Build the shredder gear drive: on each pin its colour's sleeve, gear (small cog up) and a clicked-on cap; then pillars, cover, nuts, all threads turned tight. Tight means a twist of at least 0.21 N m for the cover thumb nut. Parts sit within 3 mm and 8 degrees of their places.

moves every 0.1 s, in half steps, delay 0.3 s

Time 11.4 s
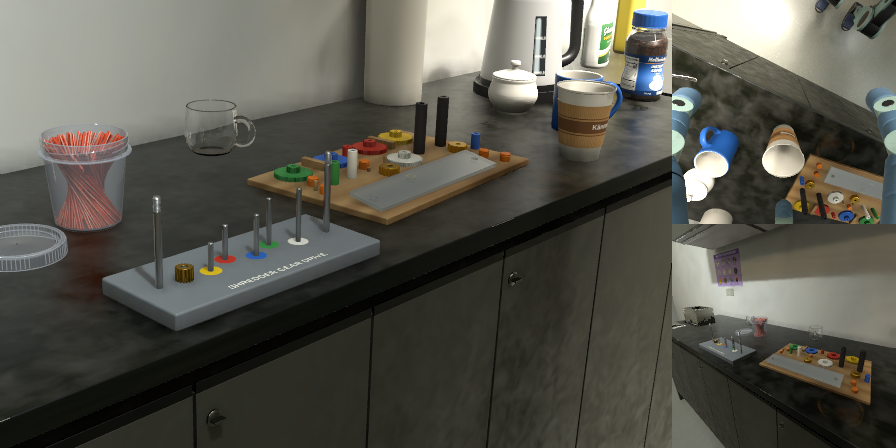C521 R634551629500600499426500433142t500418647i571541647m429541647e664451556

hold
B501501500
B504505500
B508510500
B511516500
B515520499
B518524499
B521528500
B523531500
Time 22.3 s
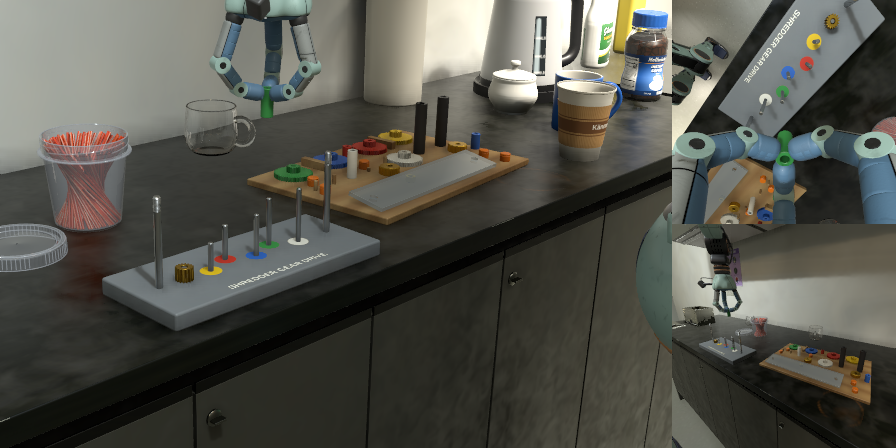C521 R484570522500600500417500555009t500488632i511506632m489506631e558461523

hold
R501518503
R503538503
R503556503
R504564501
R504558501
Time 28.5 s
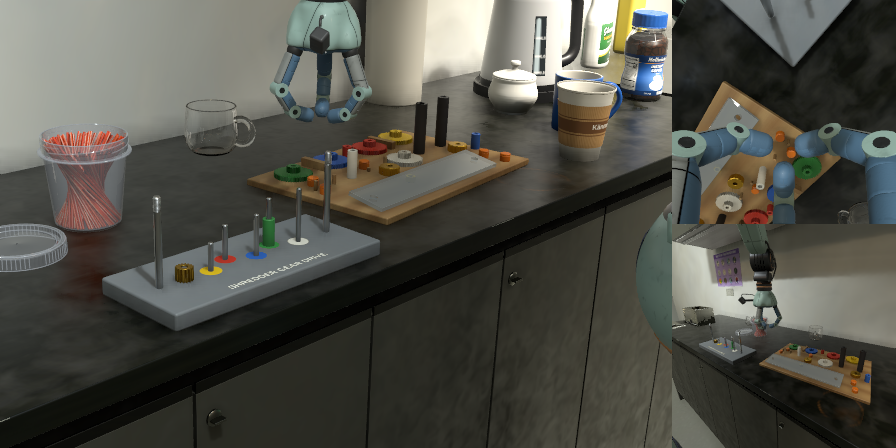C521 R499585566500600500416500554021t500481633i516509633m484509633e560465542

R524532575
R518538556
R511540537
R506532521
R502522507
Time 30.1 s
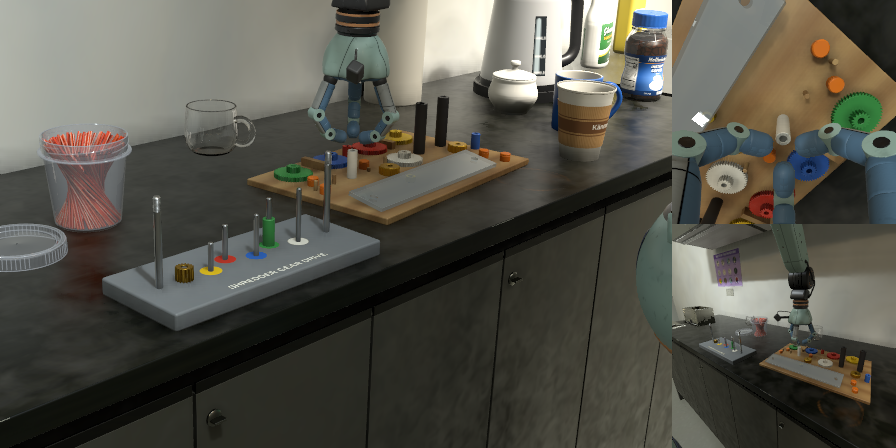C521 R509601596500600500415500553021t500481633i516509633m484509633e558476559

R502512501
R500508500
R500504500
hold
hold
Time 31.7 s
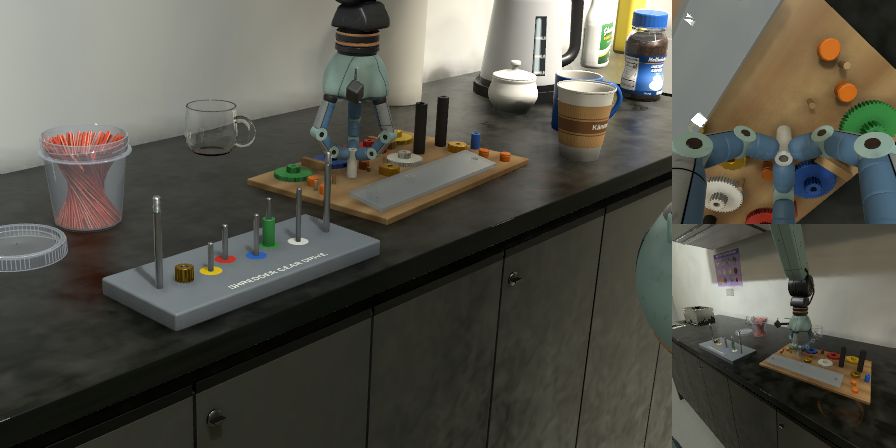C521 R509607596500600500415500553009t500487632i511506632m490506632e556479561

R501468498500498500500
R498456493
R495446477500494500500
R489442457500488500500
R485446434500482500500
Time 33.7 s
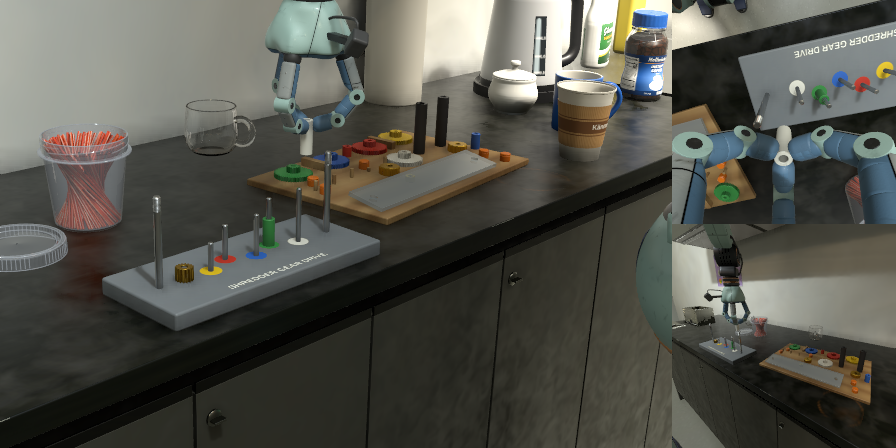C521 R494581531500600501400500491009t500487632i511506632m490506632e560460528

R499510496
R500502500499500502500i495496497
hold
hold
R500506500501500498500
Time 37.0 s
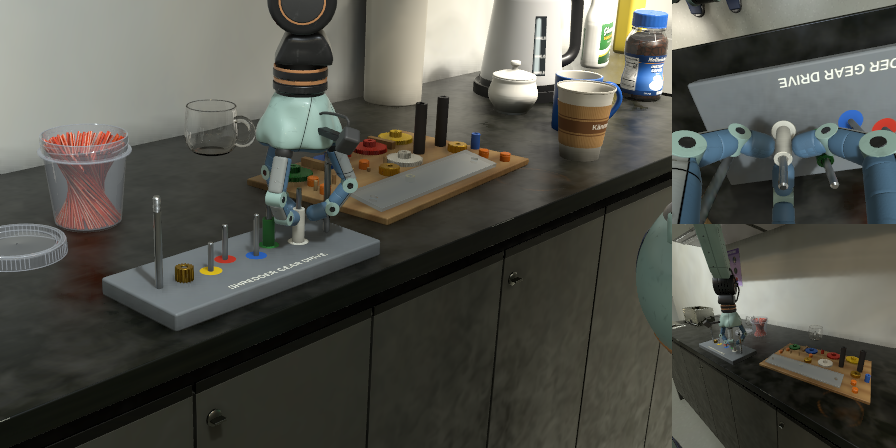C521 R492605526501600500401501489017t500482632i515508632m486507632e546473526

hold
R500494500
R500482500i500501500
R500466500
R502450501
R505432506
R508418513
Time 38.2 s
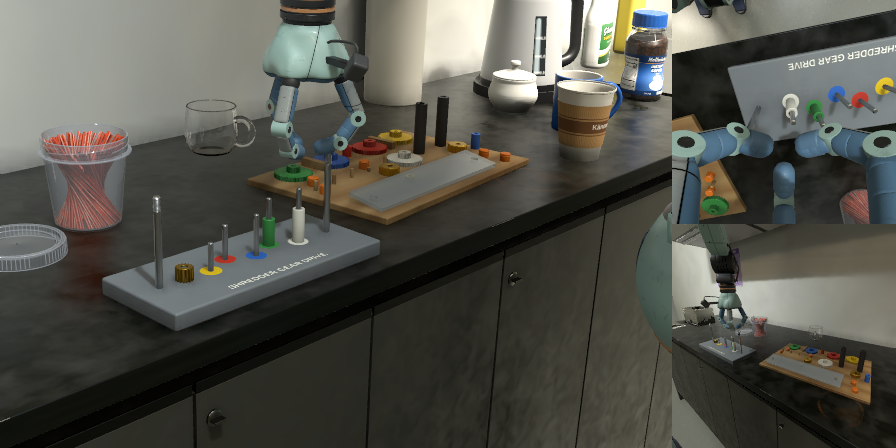C521 R495584530501600500401501488021t500482632i516509632m484509632e558462527

R551484585501496498500
R551490590503496499500
R553496590502496501500
R554502588500496500500
R552504588501496498500
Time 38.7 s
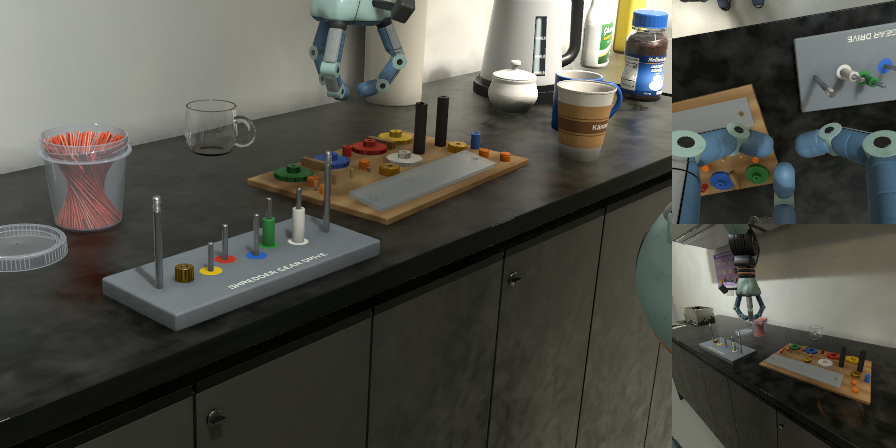C521 R507574551500600500401500485021t500482632i516509632m484509632e571455533

R552506588503496499500
R551506590503496499500
R554506588503496499500
R552508588500496500500
R552510588500496500500
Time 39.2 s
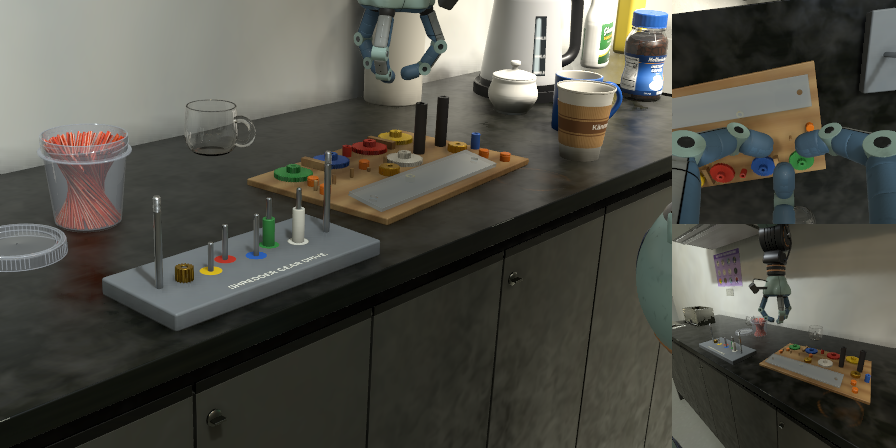C521 R521574576500600500402500481021t500482632i516509632m484509632e578454541

R552512588503494499500
R550512587
R550516587503496499500
R550522587500496500500
R551528585500496500500
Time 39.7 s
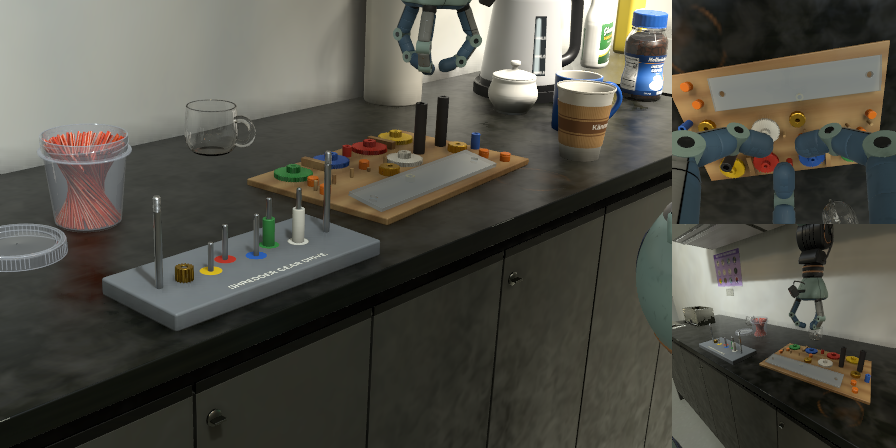C521 R536576601500600500403500477021t500482632i516509632m484509632e580457551

R549536583
R548544580503498499500
R541552570503498499500
R532560556502498501500
R523560541502498501500
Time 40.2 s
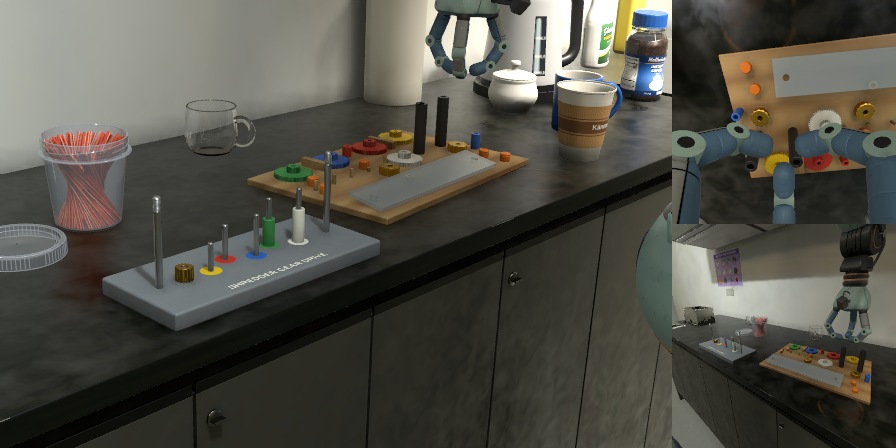C521 R550583624500600499404499474021t500482632i516509632m484509632e582465565

R514552523
R507544511
R501530504
R499518502
hold
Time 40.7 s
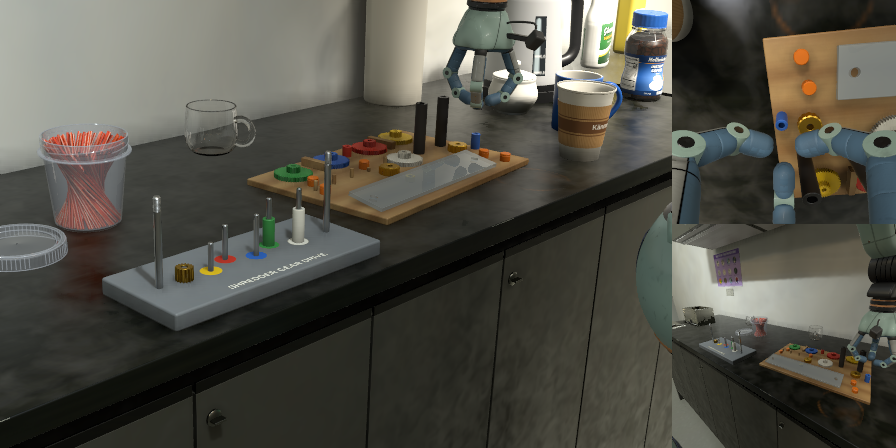C521 R558598638500600500404500472021t500482632i516509632m484509632e582476578

hold
hold
R500508500
R498518499
R498524499
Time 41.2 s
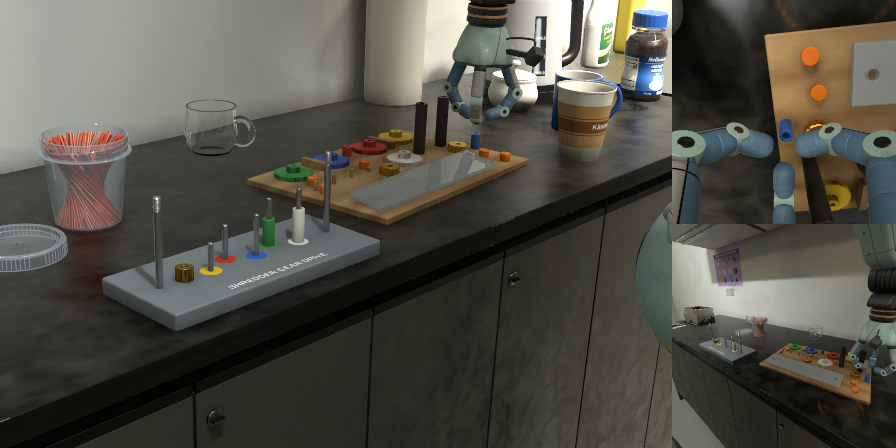C521 R558603639500600500404500472021t500482632i516509632m484509632e582479580

R499528497
R498524499
R498518499
R500514500
R500508500
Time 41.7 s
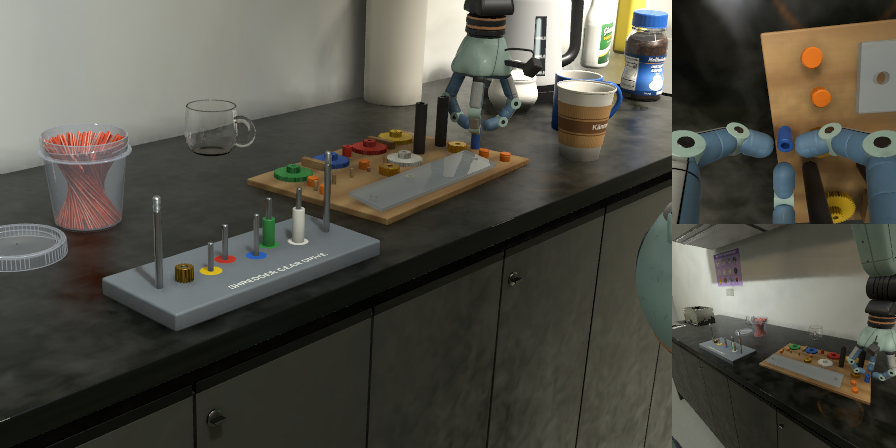C521 R558608638500600500404500472021t500482632i516509632m484509632e581482582

R500504500
hold
hold
hold
Rt500504500i496498500m504498500
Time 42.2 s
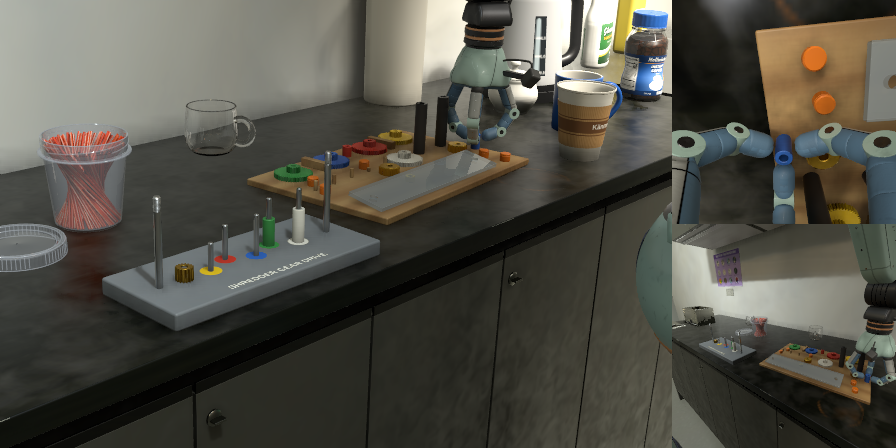C521 R558611638500600500404500472021t500482632i516509632m484509632e580484583

hold
Rt500504500i496497500m504498500
Rt500504501i496497500m504498500
Ri496497500m504497500
Rt500500499i498499499m501499499
Rt500501497i496498496m504497496
Rt500504496i493496494m507496494
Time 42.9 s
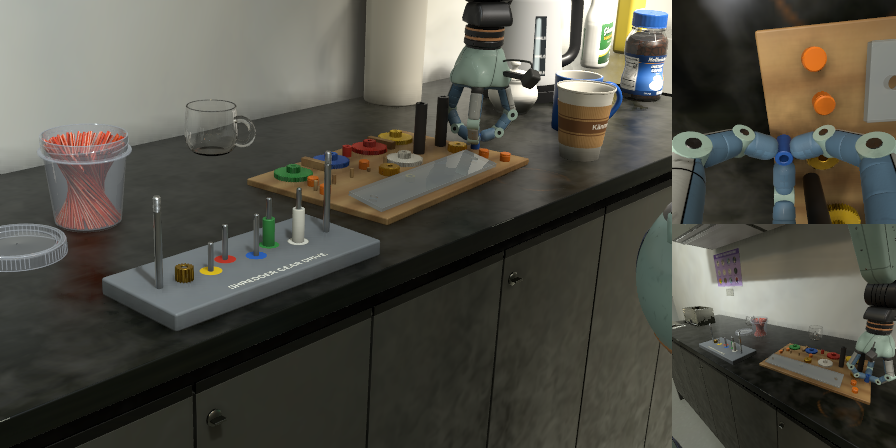C521 R558611638500600500404500472011t500487633i512507633m488507633e580484583

R500496500
R500488500i495497496m506497496
R500474500
R501458498
R499440496i495497497
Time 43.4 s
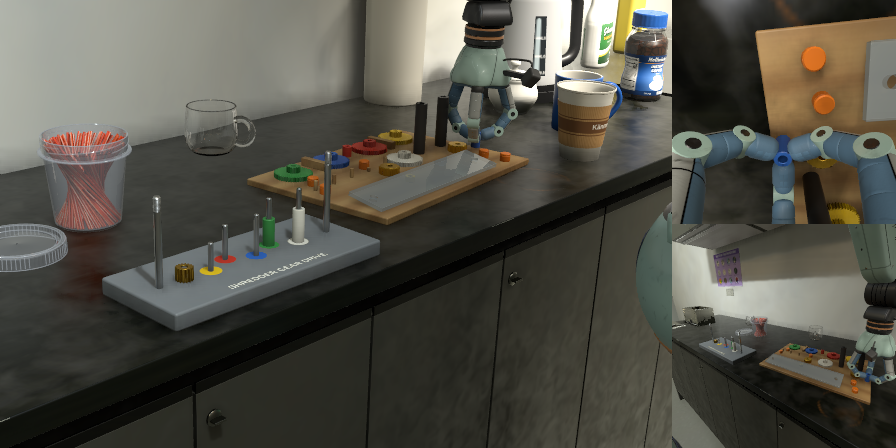C521 R558610638500600500404500472009t500486631i511506632m489506631e580484583

R496424492
R491410482
R484406472
R477408461
R468416448
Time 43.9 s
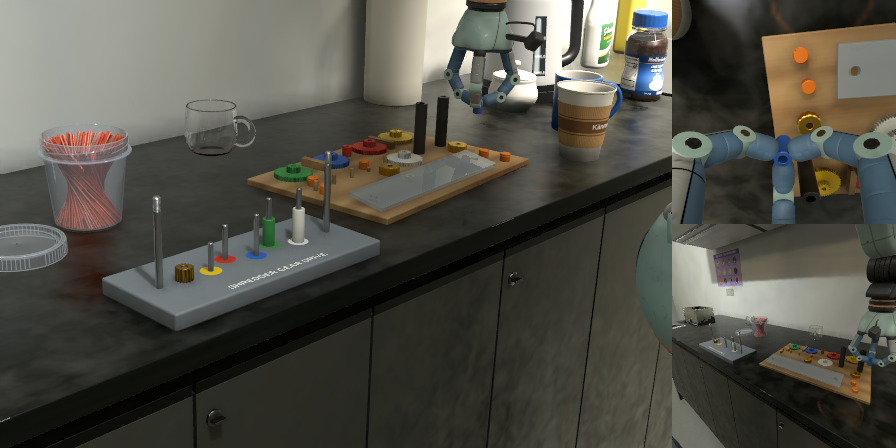C521 R557595637500600500404500472009t500487631i511506632m489506631e582475577

R460430435498502499500
R453446424
R446464418
R444480413
R444492411
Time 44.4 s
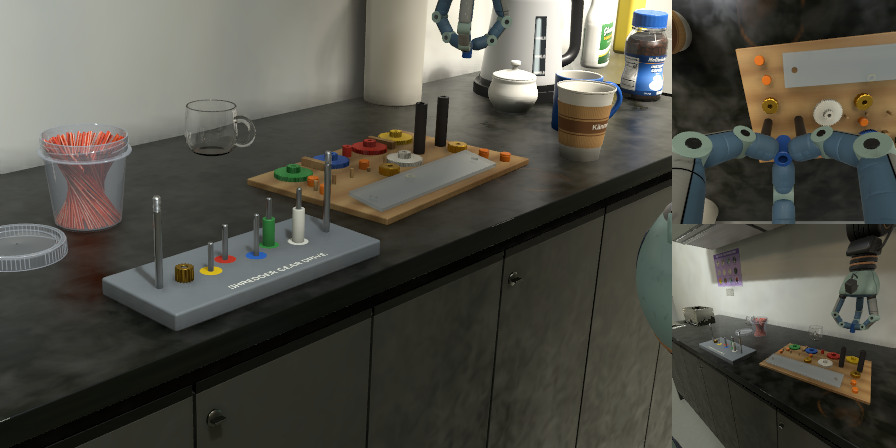C521 R548572623500600501404500473009t500487631i511506632m489506631e584461561

R444502411
R444510413
R444516411497502501500
R444520411
R444520411
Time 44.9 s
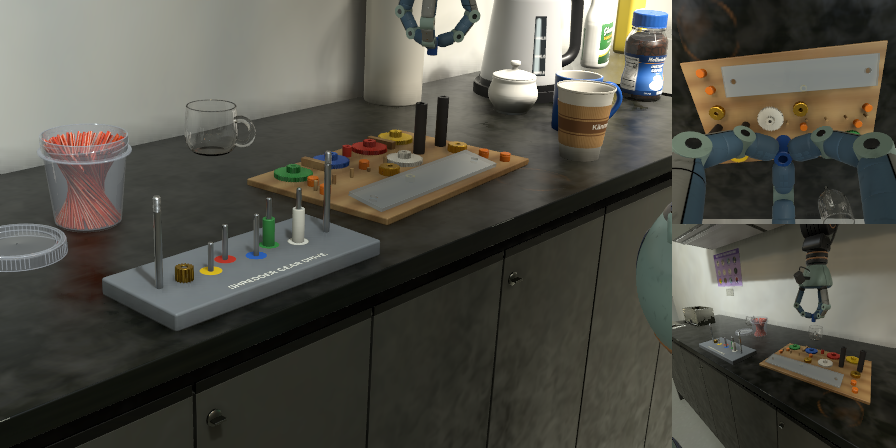C521 R533568599500600501404501473009t500487631i511506632m489506631e583454548

R446520412
R446520413
R444522411
R442522410
R444522411499502502500i496496497m505498497
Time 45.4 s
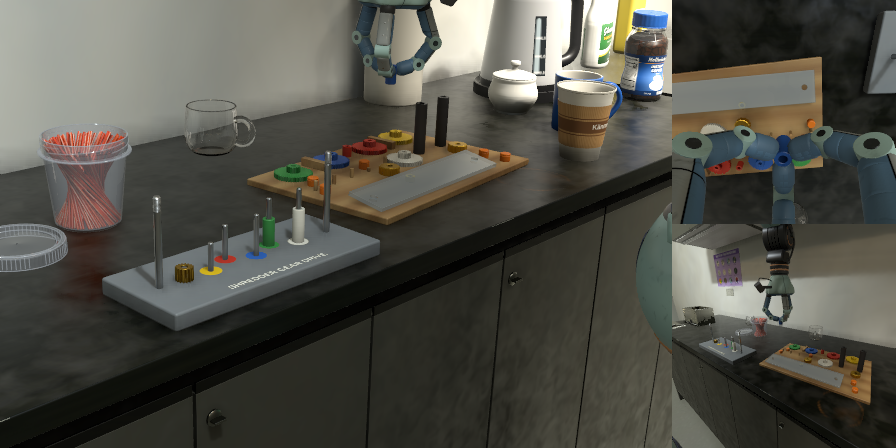C521 R518574574500600500404500474009t500487631i511506632m489506631e577454541

R444522411
R444520411
R444522411498500499500
R444524411
R444526411
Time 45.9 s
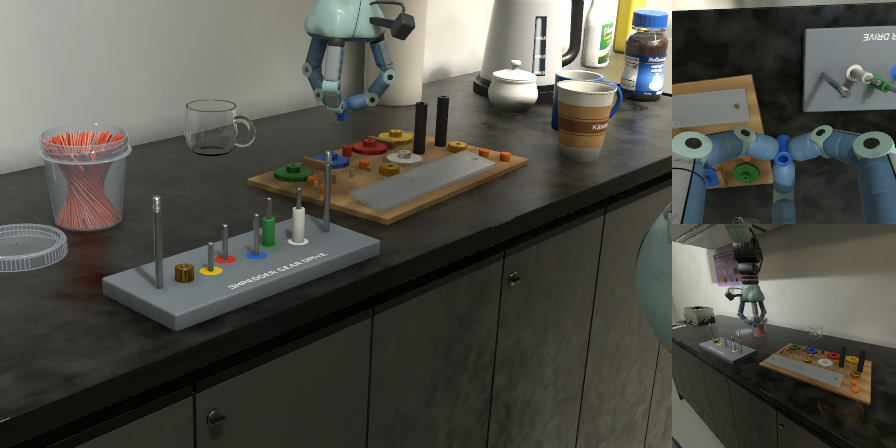C521 R503580549500600501403500475009t500487631i511506632m489506632e567457534

R449526417
R453526424
R459524439
R468522450
R478520464
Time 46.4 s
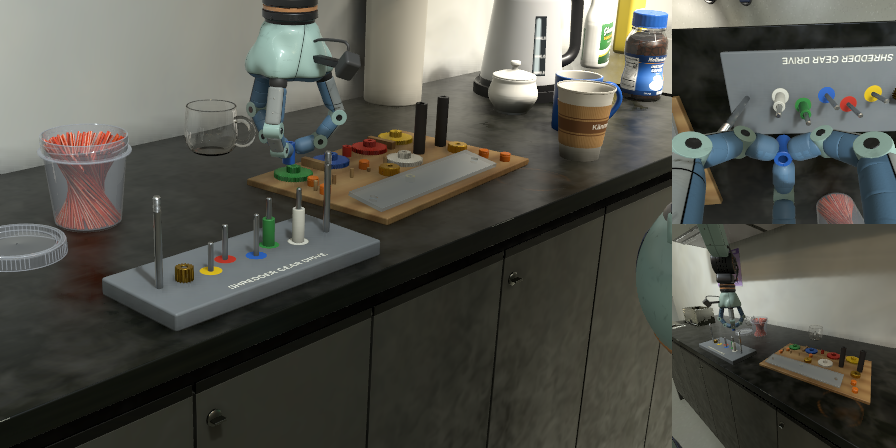C521 R488587525501600501403501475009t500487631i511506632m489506632e554465526

R486518477
R493512489499502502500
R499506497
hold
hold
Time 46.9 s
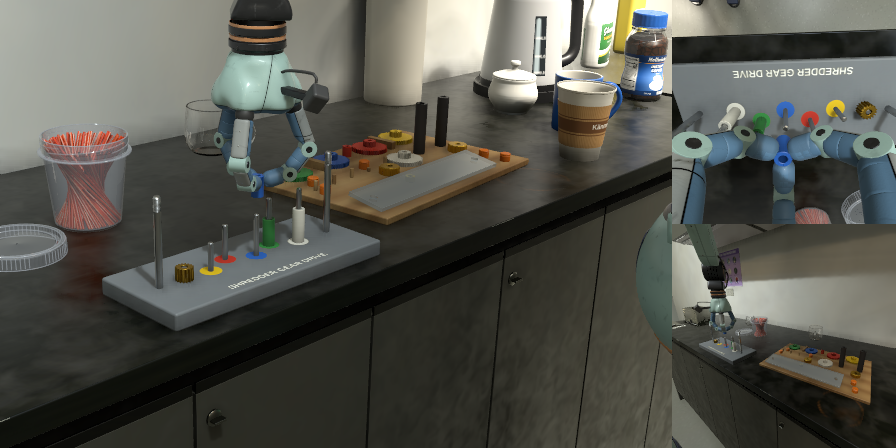C521 R481592515500600501403501475009t500487631i511506632m489506632e547471520

hold
R500508500
R501514498
R501516498
R500514500
R499514502
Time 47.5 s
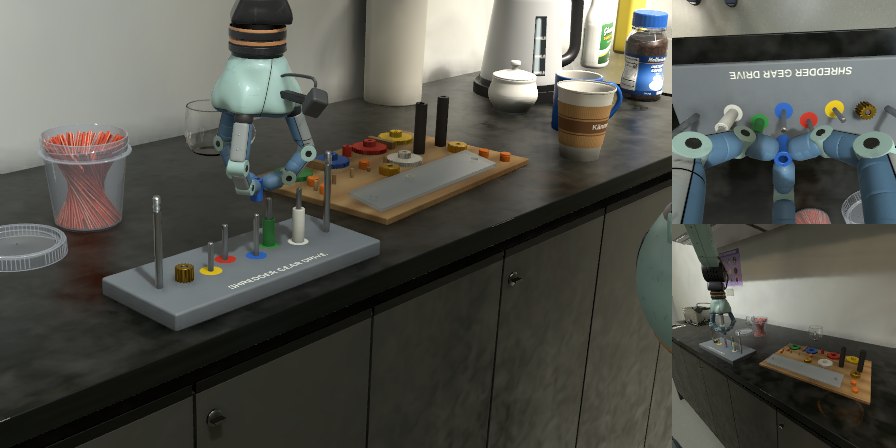C521 R481593514500600500403500476009t500487631i511506632m489506632e546471520

R500512500
R500514500
R500516500
R500520500
R500526500
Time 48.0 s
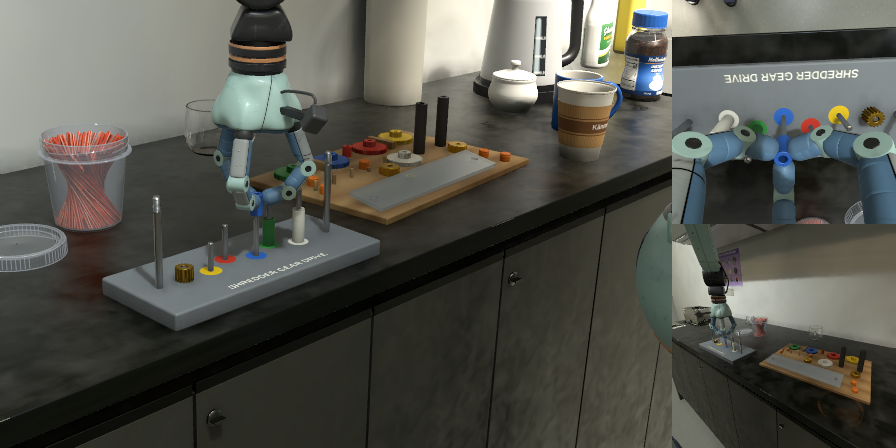C521 R481597514500600500403500476009t500487631i511506632m489506632e544473520

R500532500
R500534500
R500530500
R500524500
R500512500
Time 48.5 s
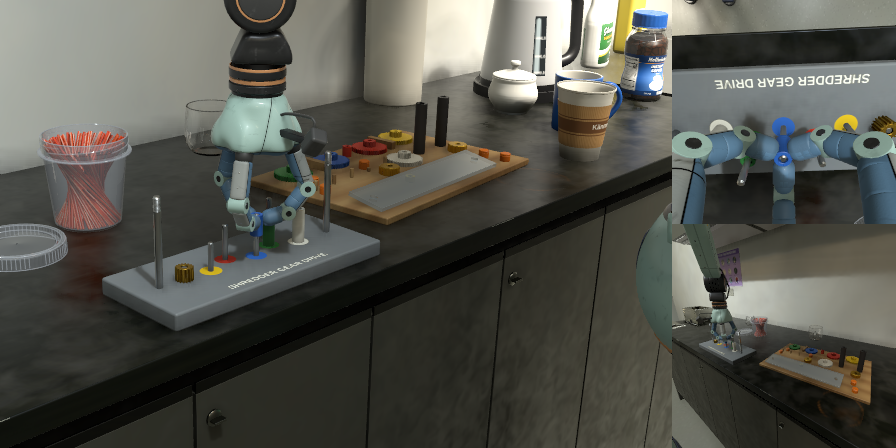C521 R481604514500600500403500476009t500487631i511506632m489506632e541477520

R500506500t500505497i495498497m504497497
hold
hold
Rt500503498i497497498m504498498
Rt500501499i499499499m502499499
